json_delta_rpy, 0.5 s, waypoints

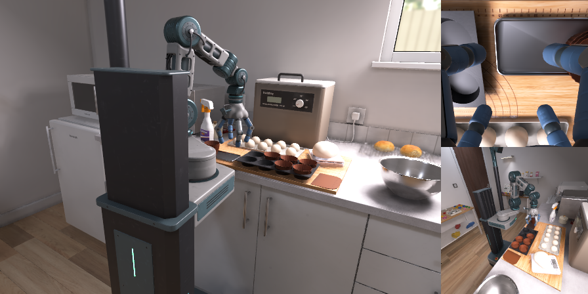R 410 23 948, 0 -1 -100, 76 65 0, 89, tips 0 -54 158, 54 0 157, 0 54 158, -54 0 157. Base. Camera -632 -446 1281, 85 43 -31, 46 -89 2

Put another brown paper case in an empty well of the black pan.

{"arm": {"position": {"x": -16.2, "y": 98.0, "z": -0.2}, "rotation": {"roll": 0.4, "pitch": 0.2, "yaw": 0.1}, "thumb": {"thumb_x": 0.0, "thumb_y": 0.3, "thumb_z": 0.0}, "index": {"index_x": -0.3, "index_y": 0.0, "index_z": 0.0}, "middle": {"middle_x": 0.0, "middle_y": 0.4, "middle_z": 0.0}}, "base": {"forward": 0.2, "left": 0.0, "turn_left": 0.0}}
